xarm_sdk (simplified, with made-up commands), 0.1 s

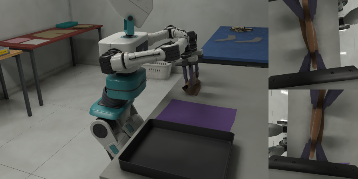R 394 136 59, 16 -1 -99, 98 -8 16, 19. L 406 278 60, 16 -2 -99, -98 8 -16, 18. Base. Camera 638 -1414 661, -34 86 -38, 94 35 -4
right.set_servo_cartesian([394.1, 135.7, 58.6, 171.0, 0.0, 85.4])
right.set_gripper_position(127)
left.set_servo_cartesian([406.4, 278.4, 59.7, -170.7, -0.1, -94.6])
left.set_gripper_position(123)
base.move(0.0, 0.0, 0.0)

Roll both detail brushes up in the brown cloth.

right.set_servo_cartesian([372.4, 137.1, 40.4, 165.7, -0.3, 85.4])
right.set_gripper_position(65)
left.set_servo_cartesian([386.1, 279.8, 40.5, -165.4, 0.1, -94.1])
left.set_gripper_position(64)
base.move(0.0, -0.1, 0.0)
